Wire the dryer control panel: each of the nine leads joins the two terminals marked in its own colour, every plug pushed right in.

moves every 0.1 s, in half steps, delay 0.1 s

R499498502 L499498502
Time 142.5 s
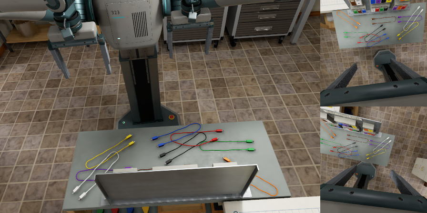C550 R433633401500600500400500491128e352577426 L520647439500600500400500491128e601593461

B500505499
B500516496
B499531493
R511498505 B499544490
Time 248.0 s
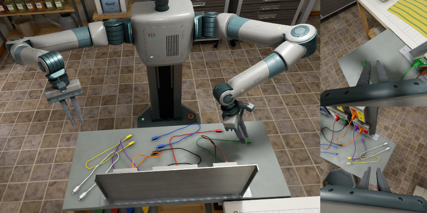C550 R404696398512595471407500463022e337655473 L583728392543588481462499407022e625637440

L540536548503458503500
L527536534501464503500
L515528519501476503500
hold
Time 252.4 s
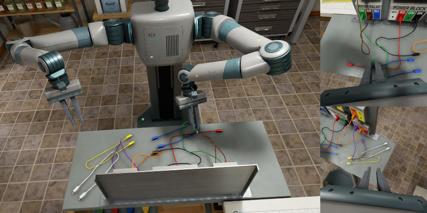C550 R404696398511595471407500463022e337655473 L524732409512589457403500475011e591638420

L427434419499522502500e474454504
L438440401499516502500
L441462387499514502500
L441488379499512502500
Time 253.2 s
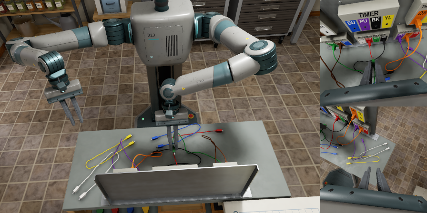C550 R404696398511595471407500463022e337655473 L500725373502590456400500495011e577639416

L485558407e466560481
L495550427e473552485
L501532456e486534491
Le491520495
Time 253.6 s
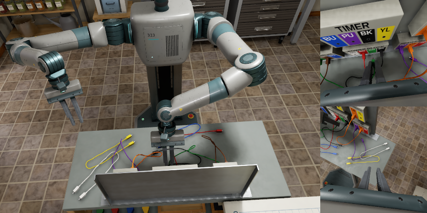C550 R404696398511595471407500463022e337655473 L497734357501590456400500497011e573647413

L503504497
hold
hold
hold
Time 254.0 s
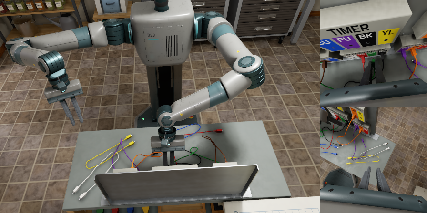C550 R404696398512595471407500463022e337655473 L497736356501589455400500497011e573648413

L501498496
L503498490
L503498484
L501498482
L502498480
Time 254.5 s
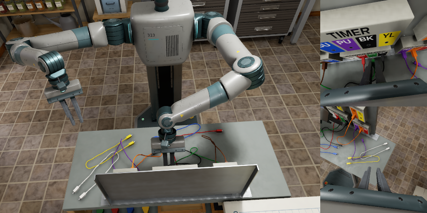C550 R404696398512595471407500463022e337655473 L497736354501589455400500497011e572648413

L503498478
L503498471
L502498465
L503500470
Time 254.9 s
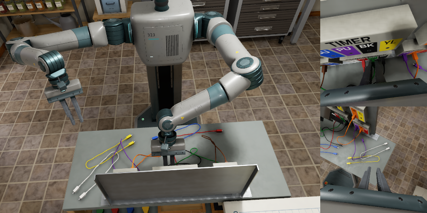C550 R404696398512595471407500463022e337655473 L497736351501590457400500497011e571649413

L503500476494500500500
L504500489e497492501
L503500503e504492501
L502500507e504494501
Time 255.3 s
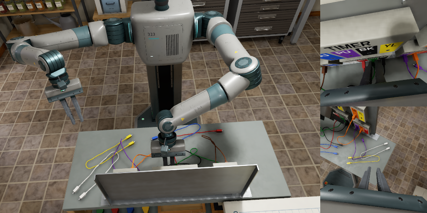C550 R404696398512595471407500463022e337655473 L497736351502590457400500497011e570649413

hold
hold
hold
hold
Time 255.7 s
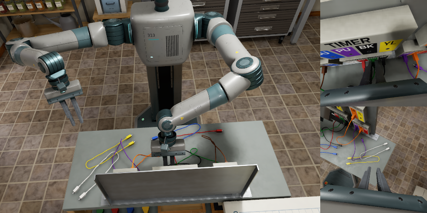C550 R404696397512595471407500463022e337655473 L497736351502589455400500497011e571648413

L501498504500500500511
hold
L503494505
L502476515500504500500
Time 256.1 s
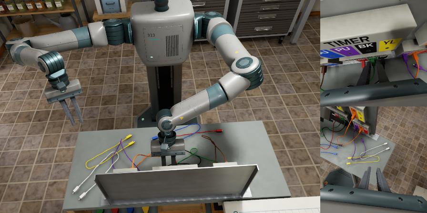C550 R404696398512595471407500463022e337655473 L497736351502589455400500497022e571648413

L501456530499508502500
L499444546497520501500
L495446557497532501500
L493460556496542501500e545470516
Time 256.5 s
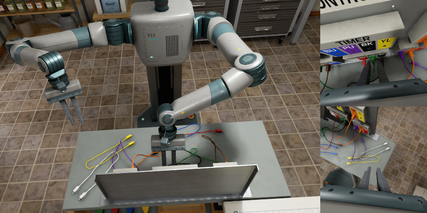C550 R404696398512595471407500463022e337655473 L497729356498589454400500504022e577643415

L492476554496546501500
L494490548496546501500
L495498544496546501500
L493502544497548501500
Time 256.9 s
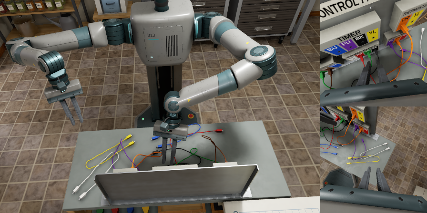C550 R404696398512595471407500463022e337655473 L495725365485587454405500531022e585640417

L493504544497548503500
L492504546497548503500
L492504548497548503500e540508512
L491504550497546503500e534504513
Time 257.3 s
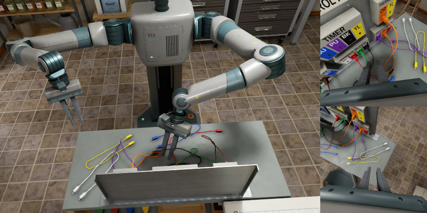C550 R404696398512595471407500463022e337655473 L494726373471586458418500557022e593642420

L493504550497546503500
L491506556496548505500
L490508560496548505500
L489510564498548506500
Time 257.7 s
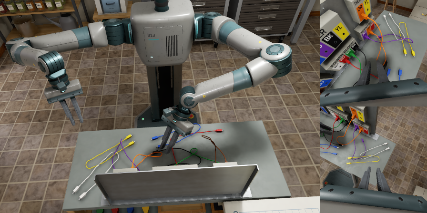C550 R404696398512595471407500463022e337655473 L492727382458585467438500578022e600644422

L488512565499546504500
L487516563499546504500e513510504
L489522557498544506500e510512503
L493526544498540506500e508520500
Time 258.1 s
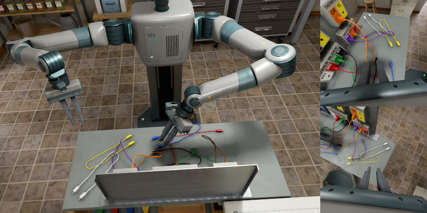C550 R404696398512595471407500463022e337655473 L489730392449583479462500593022e603645423

L497528529499532504500
L500520515499520502500
hold
hold
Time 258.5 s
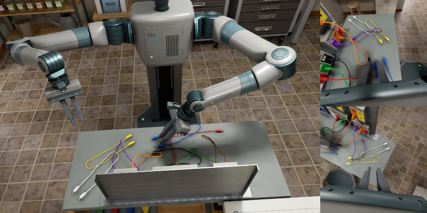C550 R404696398512595471407500463022e337655473 L489734397444582488479500598022e604649423

hold
hold
hold
L499526504
L499550504
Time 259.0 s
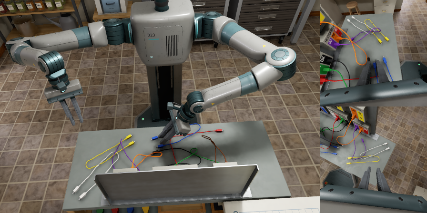C550 R404696398512595471407500463022e337655473 L488735397444582488480500598022e604649423

L498562506
L499552502
L501538503500498500500
L501524503
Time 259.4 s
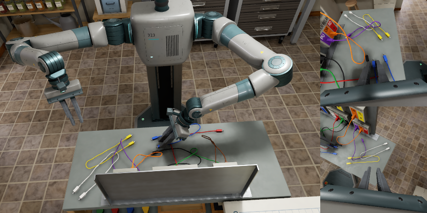C550 R404696398512595471407500463022e337655473 L488745397444582488480500598022e602657421

L501512503
L501504503
hold
hold
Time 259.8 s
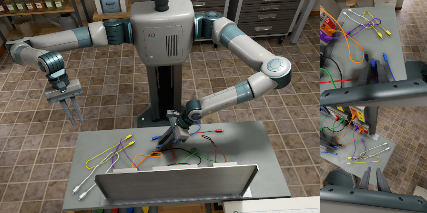C550 R404696398512595471407500463022e337655473 L488747397444582488479500598022e602658421

L501498503500500500478
hold
hold
hold
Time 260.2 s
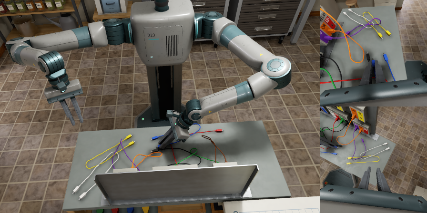C550 R404696398512595471407500463022e337655473 L488747397444582488479500598011e602658421

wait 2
L504472501500498500500e499476502
L509446499500492500500
L521418492500482500500
L534406485499472502500
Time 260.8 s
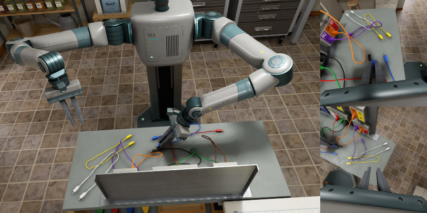C550 R404696398512595471407500463022e337655473 L489740397445582486474500597011e604652423

L545412476499464502500
L553428472499458502500
L556446469500456500500e532472525
L558456468500454500500e529480521
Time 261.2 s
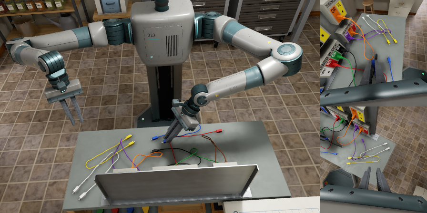C550 R404696398512595471407500463022e337655473 L497726392449582473452500588011e611646428

L558468468500456500500e526488518
L558474468497456501500e522492517
L558480468498456499500
L558486468498454499500
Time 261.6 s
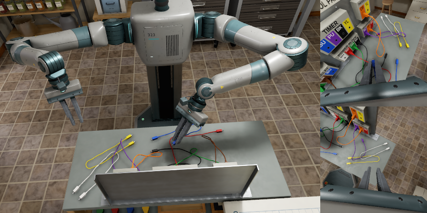C550 R404696398512595471407500463022e337655473 L507721386458581460430500572011e616643431

L558492468500454500500
L558500468500454500500
L560504468498454499500
L560508468498454499500
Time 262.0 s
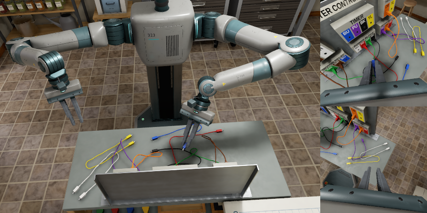C550 R404696398512595471407500463022e337655473 L517721380471581450413500550011e617645432

L558512468498456499500
L559516466498456499500e496516492
L558524461498456499500e491518489
L558530455498454499500e484522485
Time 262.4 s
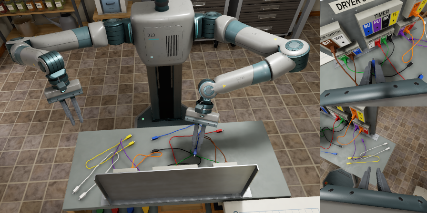C550 R404696398512595471407500463022e337655473 L527724373486581443403500525011e617647431

L554538441498456499500e481528481
L548546433498462499500e474536477
L535546433498472499500e472534477
L522540442500482500500e478528483
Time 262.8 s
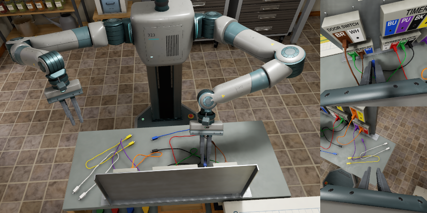C550 R404696398512595471407500463022e337655473 L536732362500581441400500501011e613653428

Re504498495 L511524464
hold
hold
L501500503497500501500
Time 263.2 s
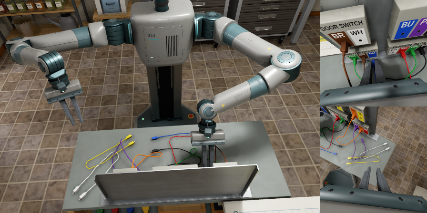C550 R404696398511595471407500463022e337655473 L537735357502581441400500497011e611654426

hold
hold
L501498503500500500500
L501498503
L501496496
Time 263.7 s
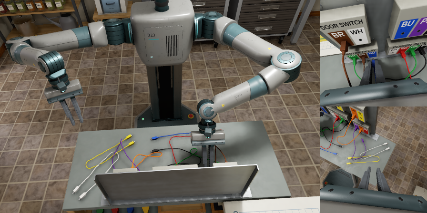C550 R404696398512595471407500463022e337655473 L537735357502580441400500497011e611655427

L502496488
L503496484
L503498482
L502498480
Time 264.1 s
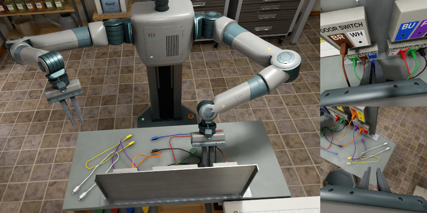C550 R404696398512595471407500463022e337655473 L537735355502581441400500497011e611655426

L503498476
L503498471
L504498468
L503498471
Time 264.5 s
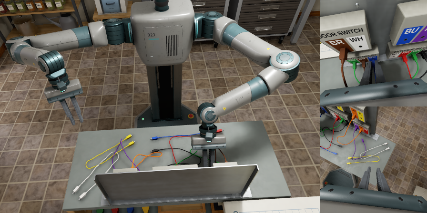C550 R404696398512595471407500463022e337655473 L537735352502581442400500497011e609655425

L503498478
L503498490
L503498505494498500500
L503498509
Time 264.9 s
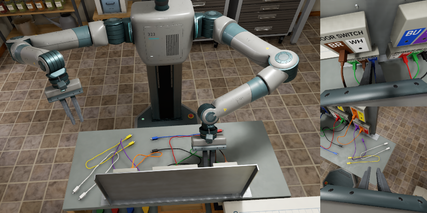C550 R404696398512595471407500463022e337655473 L537735352502582443400500497011e609655425

hold
hold
hold
hold
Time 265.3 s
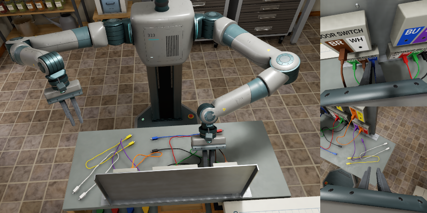C550 R404696397512595471407500463022e337655473 L537735352502580441400500497011e610656425

L500496506500500500511
hold
hold
hold
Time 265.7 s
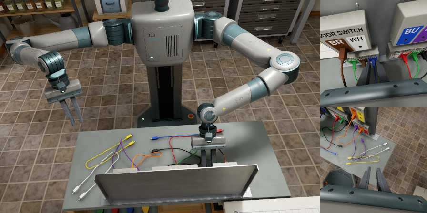C550 R404696398512595471407500463022e337655473 L537735352502580441400500497022e610656426

L501496503
L499482516500502500500e501484503
L494462534502508501500
L482450553502518501500
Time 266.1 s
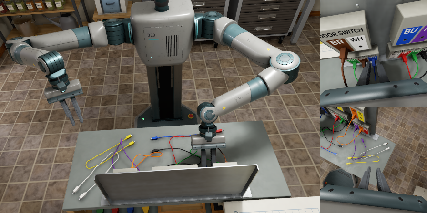C550 R404696398512595471407500463022e337655473 L537733354502580441400500497022e611653426

L470448564504530499500
L462460563504540499500
L455474557506544500500e516476515
L453486550506546500500e511480512
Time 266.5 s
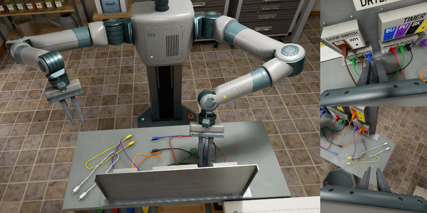C550 R404696398512595471407500463022e337655473 L531725364491582443401500516022e615648430

L450492545506546500500
L449496545505546497500
L449500545505546497500
L446500546505546497500
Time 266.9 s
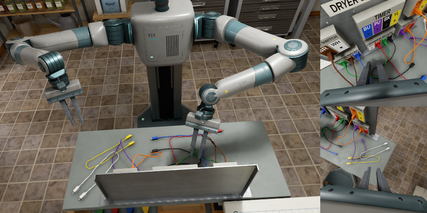C550 R404696398512595471407500463022e337655473 L522724372477584450409501542022e616646431

L444500546505546497500
L441502549505546497500
L439504550505546497500e475490486
L435510555505546497500
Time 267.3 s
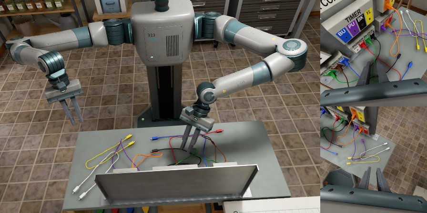C550 R404696398512595471407500463022e337655473 L512725380467586461425501566022e613644429

L429516560505546497500
L424526564503546497500
L421532566503546497500
L424540562503546497500
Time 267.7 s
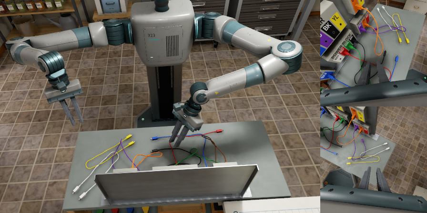C550 R404696398512595471407500463022e337655473 L499728390459587473446501584022e605645424

L432546557504544495500e439520467
L450546541501538496500
L468540528501530496500
L487526515501518498500
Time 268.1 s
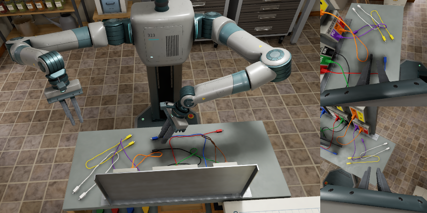C550 R404696398512595471407500463022e337655473 L488736398457589486469500595022e596649419

hold
hold
hold
hold
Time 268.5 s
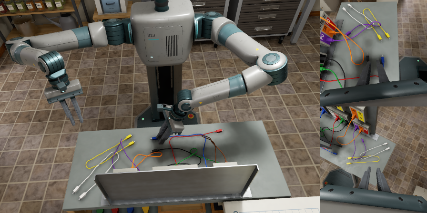C550 R404696398512595471407500463022e337655473 L486739399457589488475500597022e595650419

L490518486499506502500
L480536469499512502500
L476544461500512500500
L479538466500508500500
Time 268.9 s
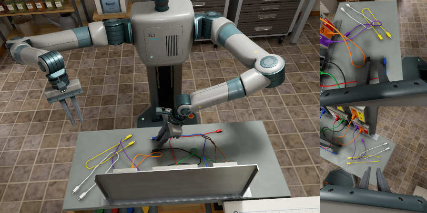C550 R404696398512595471407500463022e337655473 L484744395456589491480500598022e592654417

L484526476
L490514486
L495512494
L496510501500500500478
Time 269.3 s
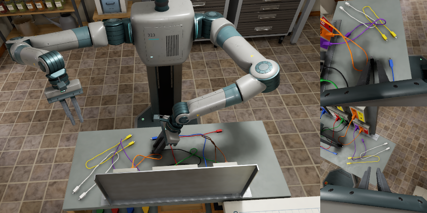C550 R405696398511595471407500463022e337655473 L482746391455589491481501598022e589657416

L499508504
hold
hold
hold
hold
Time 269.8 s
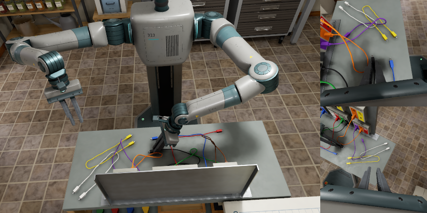C550 R404696398512595471407500463022e337655473 L481747392455589491481500598011e589658416

hold
L502500501500500500512
hold
hold
L501498503
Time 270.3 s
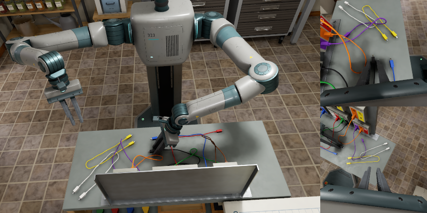C550 R404696398512595471407500463022e337655473 L481748391455589492481500598023e589658416

L497498503
L485498502
L481498500e477498493
hold
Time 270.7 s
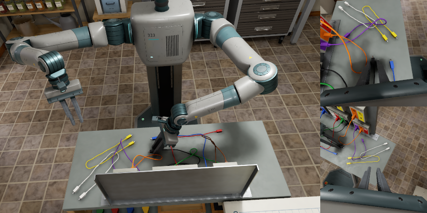C550 R404696398512595471407500463022e337655473 L479748391455589492481500598023e587658415

hold
L501498503
L503498503500500500477
hold
